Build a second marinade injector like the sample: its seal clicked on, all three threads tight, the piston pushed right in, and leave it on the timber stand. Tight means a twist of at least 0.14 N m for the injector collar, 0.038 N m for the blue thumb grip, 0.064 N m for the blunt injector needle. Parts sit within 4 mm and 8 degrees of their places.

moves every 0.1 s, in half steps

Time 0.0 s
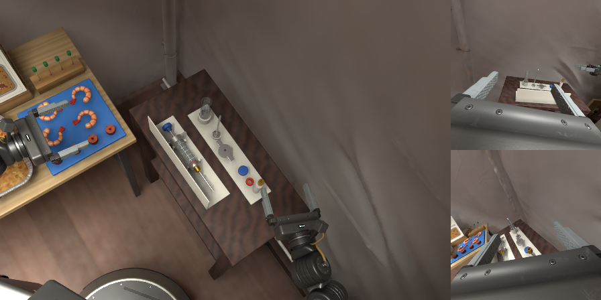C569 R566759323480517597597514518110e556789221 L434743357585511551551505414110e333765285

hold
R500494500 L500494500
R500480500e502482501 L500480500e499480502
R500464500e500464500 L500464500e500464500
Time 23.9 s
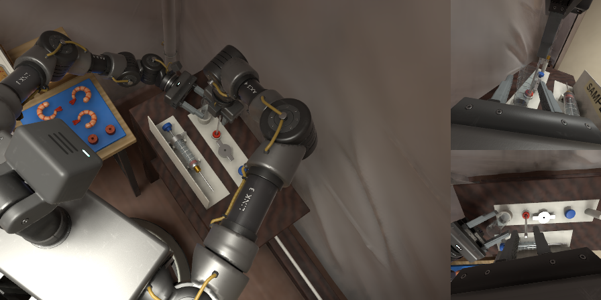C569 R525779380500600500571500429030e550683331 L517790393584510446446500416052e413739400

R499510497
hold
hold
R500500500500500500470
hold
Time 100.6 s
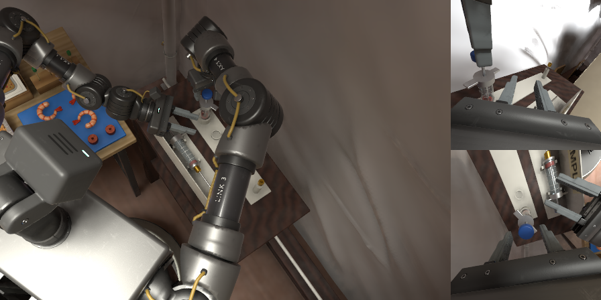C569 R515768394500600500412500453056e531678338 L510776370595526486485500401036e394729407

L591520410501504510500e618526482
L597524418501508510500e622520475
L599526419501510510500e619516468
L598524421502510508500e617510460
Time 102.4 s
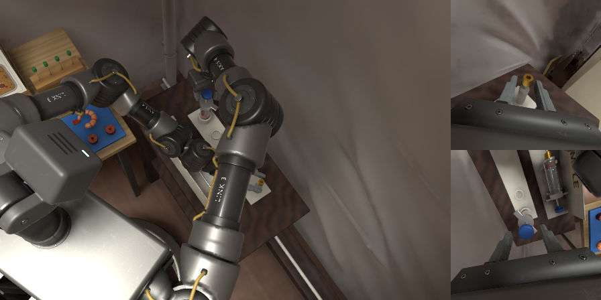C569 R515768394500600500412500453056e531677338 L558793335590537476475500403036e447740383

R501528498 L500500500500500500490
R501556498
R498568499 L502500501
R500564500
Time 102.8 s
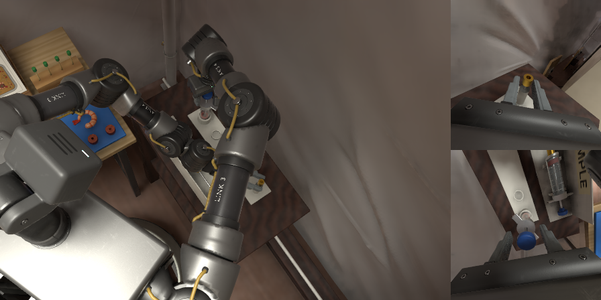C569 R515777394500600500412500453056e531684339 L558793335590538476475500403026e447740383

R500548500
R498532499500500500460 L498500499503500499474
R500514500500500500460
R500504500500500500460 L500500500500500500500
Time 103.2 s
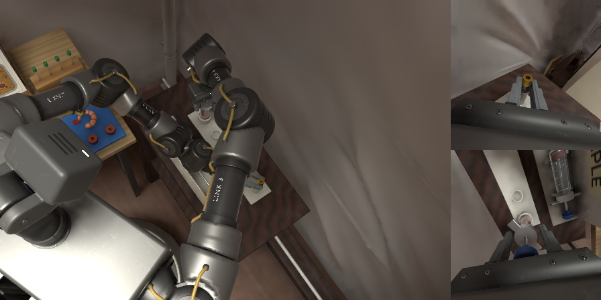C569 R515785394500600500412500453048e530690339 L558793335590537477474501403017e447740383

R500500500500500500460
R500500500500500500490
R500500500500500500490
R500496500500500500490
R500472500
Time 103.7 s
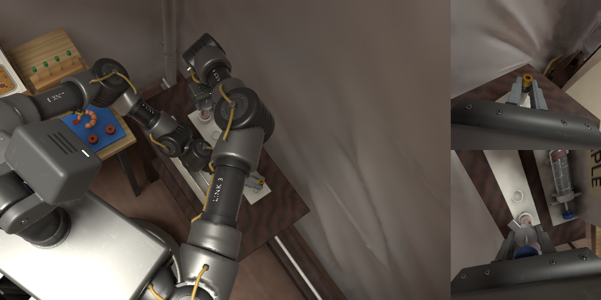C569 R515784394500600500412500453041e530690339 L558793335590537476474500403017e447740383

R500444500500496500500
R505436496500480500500
R509444489500458500500e516440489
R515458486500432500500
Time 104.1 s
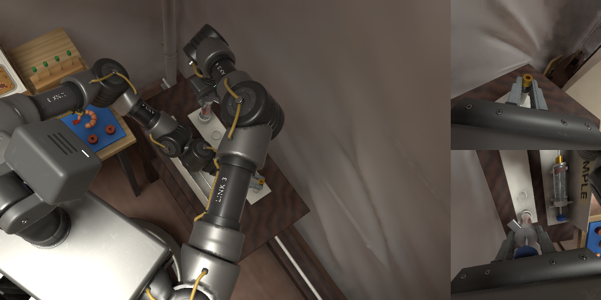C569 R516772393500600500424500435041e532680338 L558793335590537476474500403017e447740383

R519468483500414500500
R519476483500406500500e524470487
R520476482500404500500
R520474482500404500500e523470486
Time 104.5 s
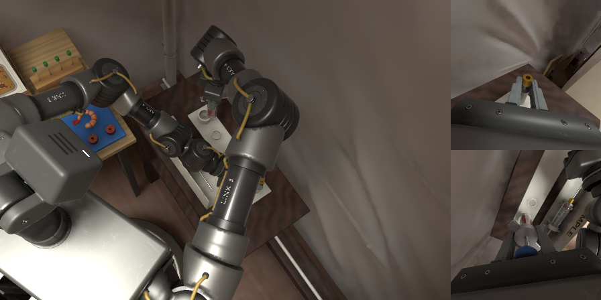C569 R520767389500600500483500402041e537672335 L558793335590537476474500403017e447740383

R520474482500404500500
R520474482500404500500e521472484
R522474483500404500500
R520474482500402500500e518474485
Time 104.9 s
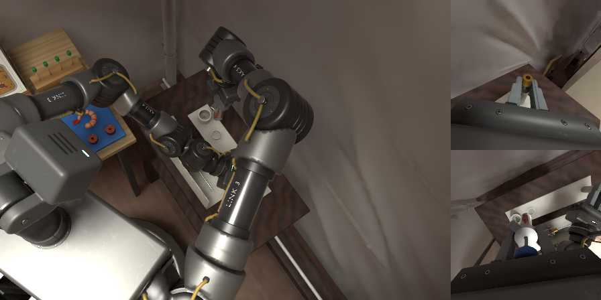C569 R525762386500600500551500414041e541665331 L558793335590537476474500403017e447740383

R522474483500404500500e516472484
R523478481500404500500e520476482
R527478479500404500500e524476479
R534482471500404500500e533480476
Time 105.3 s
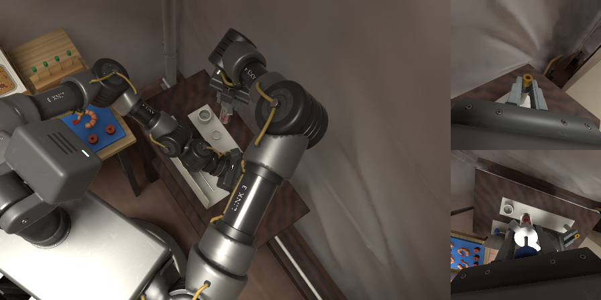C569 R530757381500600500595500467041e546660327 L558793335590537476474500403017e447740383

R543484467500406500500e541484471
R550490462500404500500e547488468
R554492460500404500500e551494465
R558492458500404500500e556498461
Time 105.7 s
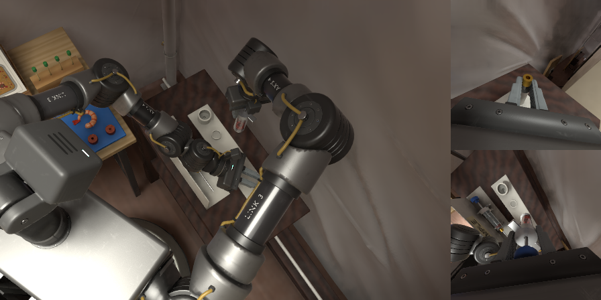C569 R540756373500600500593500536041e555657320 L558793335590537476474500403017e447740383

R559494456500404500500e551494458
R559494456498404499500e549496457
R557492455498404499500e550502455
R551494449500404500500e550500451
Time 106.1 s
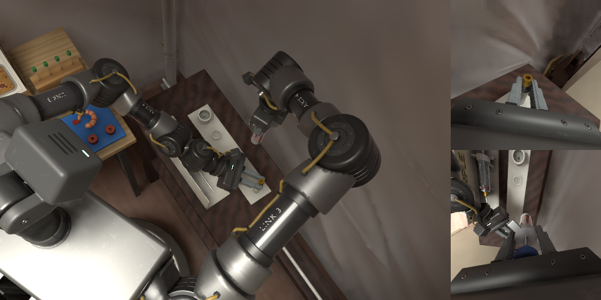C569 R553754364500600500547500588041e567657311 L558793335590537476474500403017e447740383

R545498441500404500500e551498446
R528500426500406500500e546492442
R514502413498408499500e540484437
R503504409497416501500e531480440
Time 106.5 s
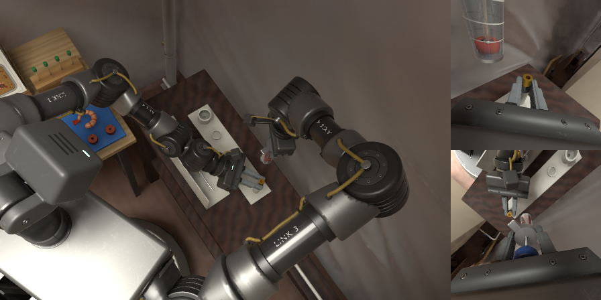C569 R558755347500600501482500598041e576655298 L558793335590537476474500403017e447740383

R496504416497426501500e533492445
R494508436500446500500e533512457
R494514459500464500500
R494522478497482501500
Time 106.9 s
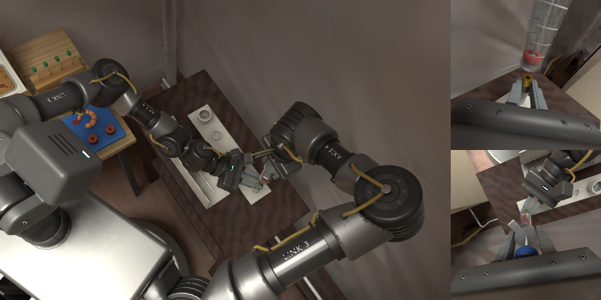C569 R557758335500600500448500585041e582656289 L558793335590538477475500403017e447740383

R494522494
R496514500500500500500
hold
hold
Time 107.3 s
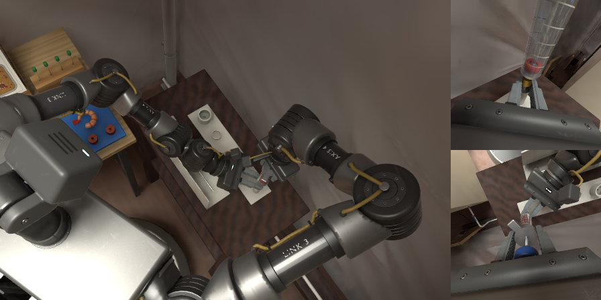C569 R556760335500600500447500585041e583658290 L558793335590537476474500403017e447740383

hold
hold
hold
R499498502500498500500
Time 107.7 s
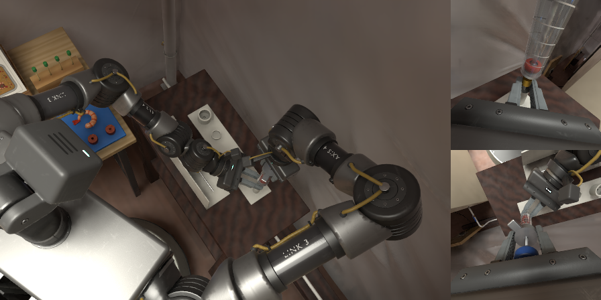C569 R556760335500600500447500585041e583658290 L558793335590537476474500403017e447740383

hold
hold
hold
R498502499
R497506501
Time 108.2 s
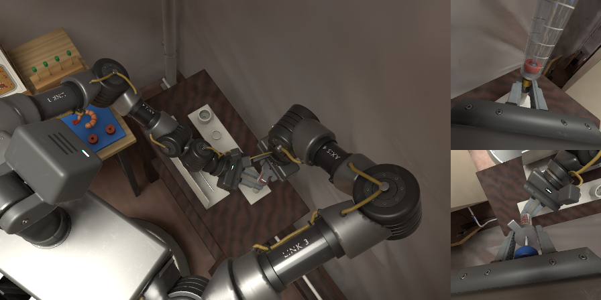C569 R556761335500600500447500585041e583658290 L558793335590537476474500403017e447740383

R499508502500502500500
R500508500
R500506500
R500504500
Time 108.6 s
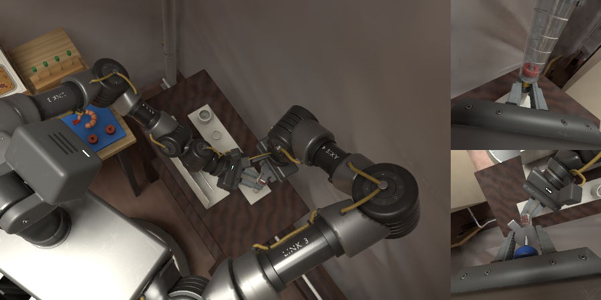C569 R556763335500600500447500585041e583660291 L558793335590537476474500403017e447740383

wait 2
R500502500
R500504500501504498500
R500504500501524498500
R500504500500550500500
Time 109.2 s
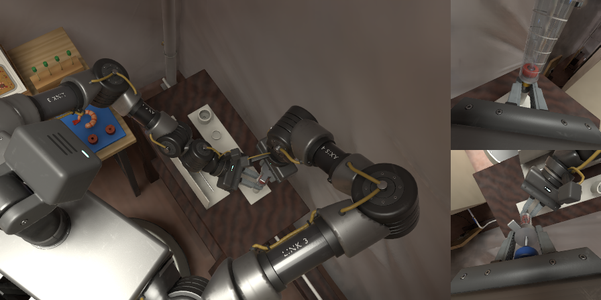C569 R556763335501600500453500589041e583660291 L558793335590537476474500403017e447740383

R500506500499578502500
R500506500500600500500
R500506500500610500500e504512500
R499506502500612500500
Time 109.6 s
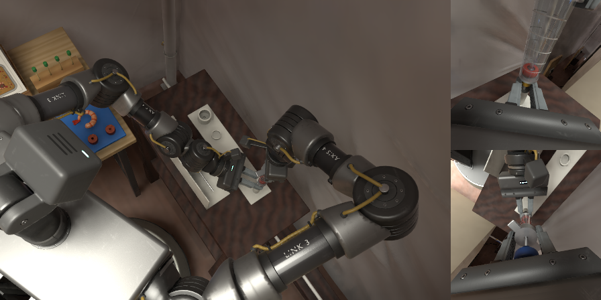C569 R556763335500600500518500598041e584662290 L558793335590538476474500403017e447740383

R501506503500612500500
R502504501500614500500e505514499
R502504501502614501500
R502506501502612501500
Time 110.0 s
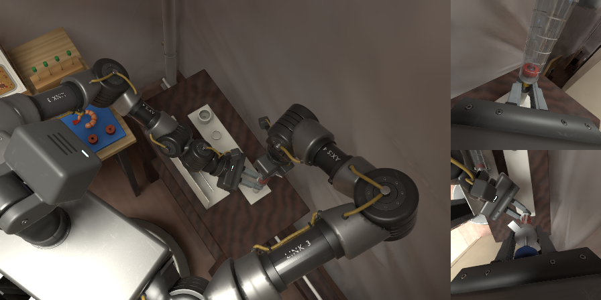C569 R556763336500600500584500554041e585665290 L558793335590538476474500403017e447740383

R502506501500612500500e505514499
R502504501500612500500
R503504499501612498500e503510499
R503504499500614500500
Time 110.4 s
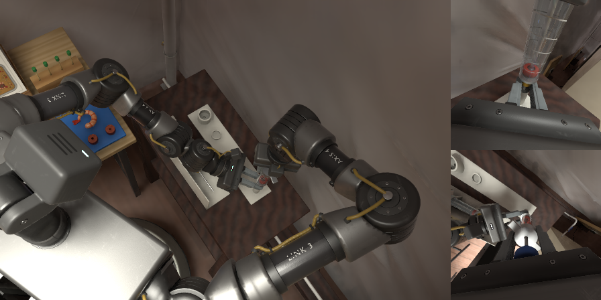C569 R557763336500600500597500476041e587667289 L558793335590538476474500403017e447740383

R501504498500614500500
R501504498498614499500e501508503
R501506498500614500500
R501506498500612500500
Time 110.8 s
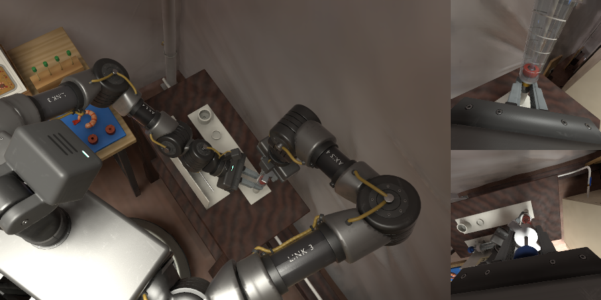C569 R557763336500600500548500412041e587669289 L558793335590538476474500403017e447740383

R501504498500612500500
R501504498500614500500e502510501
R498504499500612500500
R498504499500612500500e499500502
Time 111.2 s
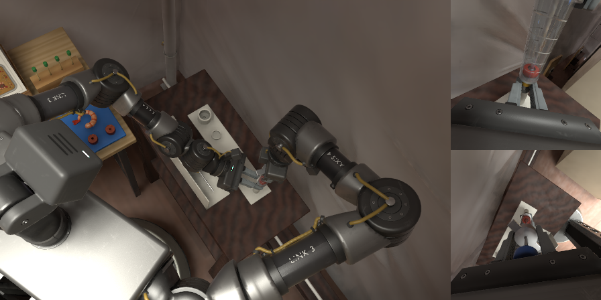C569 R557763335500600500469500405041e588671288 L558793335590538476474500403017e447740383

R498504499500614500500e496490502
R498504499500614500500
R498504499500612500500e503508499
R498504499500614500500
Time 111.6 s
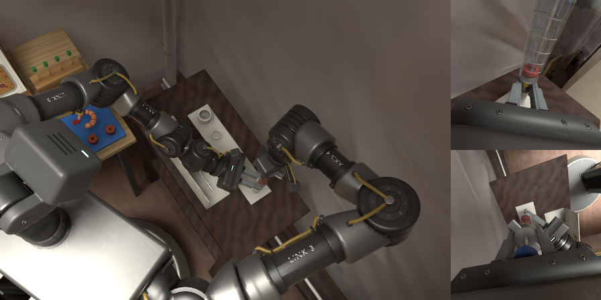C569 R557763335500600500410500457041e588670289 L558793335590537476474500403017e447740383

R498504499500614500500e503508499
R498504499500610500500
R500504500500592500500
R500504500500568500500 L499500502500500500514
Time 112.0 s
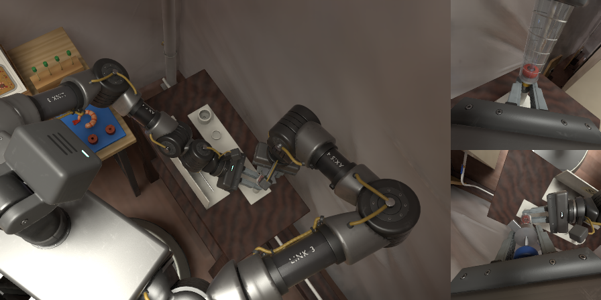C569 R556763335500600500405500531041e588672288 L558793335590537476474500403017e447740383

R500504500501538498500 L499500502500500500509
R500504500501514498500
hold
hold
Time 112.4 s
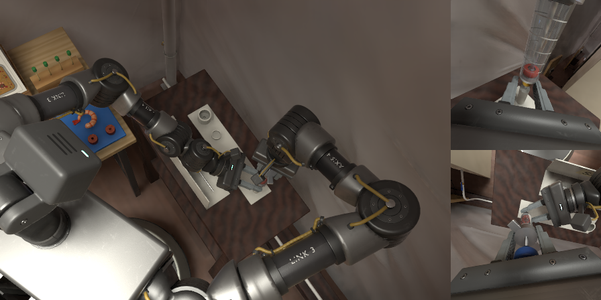C569 R556763335500600500412500547041e589673288 L558793335590537476474500403031e447740384

R500504500 L501500498
hold
hold
R500504500500496500500
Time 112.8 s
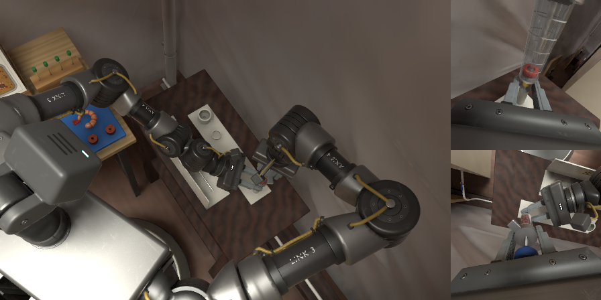C569 R556763335500600500412500547041e589673288 L558793335590537476474500403026e447740383

R500502500500476500500e495494504
R500502500500450500500
R501500498500420500500
R501498498500400500500
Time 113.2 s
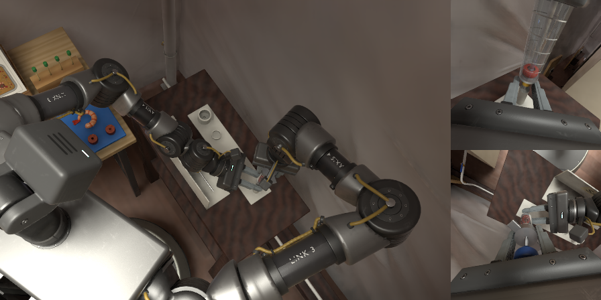C569 R556763335500600501401500515041e588672288 L558793335590537476474500403026e447740383

R500498500498390499500e495486504
R502496501498390499500
R502496501501388498500
R500496500501388498500e495484501
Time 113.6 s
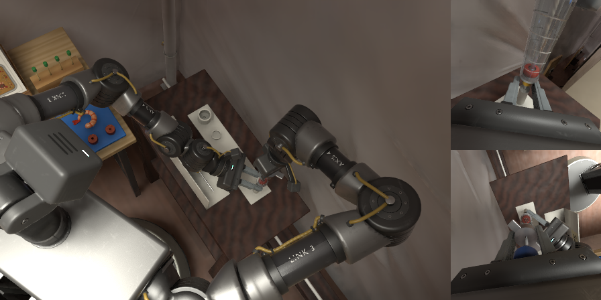C569 R557763335500600500421500439041e588670288 L558793335590537476474500403026e447740383

R500498500500388500500
R501498503500388500500
R501498503500390500500e497490501
R499498502501388498500
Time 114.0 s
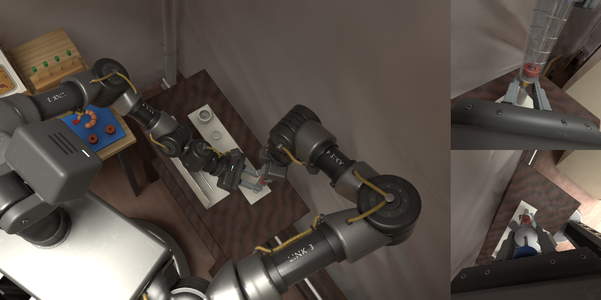C569 R557763335500600500491500400041e587668289 L558793335590537476474500403026e447740383

R500498500501388498500
R500498500500388500500e493486503
R499498502500388500500
R499498502500388500500
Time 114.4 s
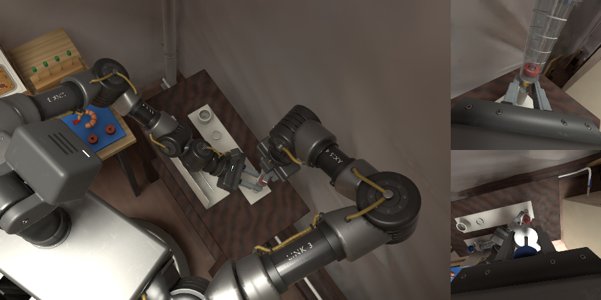C569 R557763336500600500566500425041e586665289 L558793335590537476474500403026e447740383

R497498501499388497500
R498498499499388497500e491484507
R498498499498388499500
R500498500500388500500
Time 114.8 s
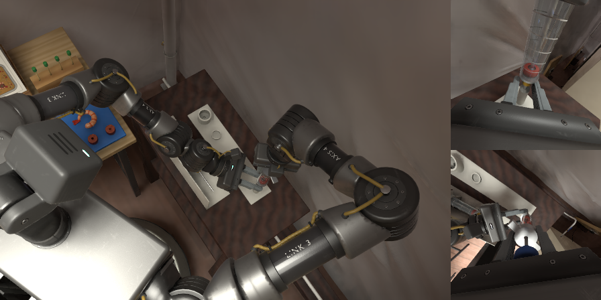C569 R556763336500600500600500497041e585663290 L558793335590537476474500403026e447740383

R500498500500388500500e495488501
R498498499500390500500
R498498499501390498500
R498498499501388498500e503506499
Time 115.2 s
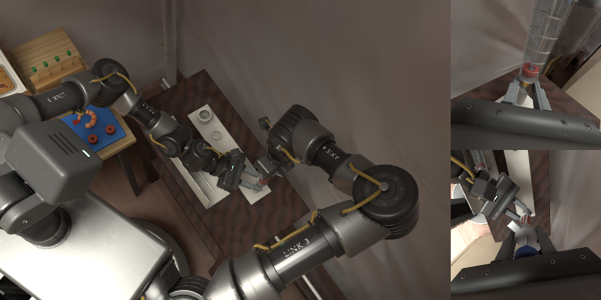C569 R556763336500600500570500571041e584661291 L558793335590537476474500403026e447740383

R498498499500388500500
R498498499500388500500 L500500500
R498498499500388500500
R498498499500392500500e492484502
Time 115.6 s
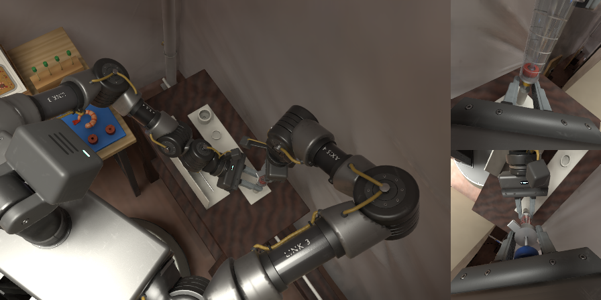C569 R556763335500600500496500600041e584662290 L558793335590538476474500403026e447740383

R498498499500410500500
R501496498500432500500 L500498500500500500474
R501498498500462500500 L500500500
hold
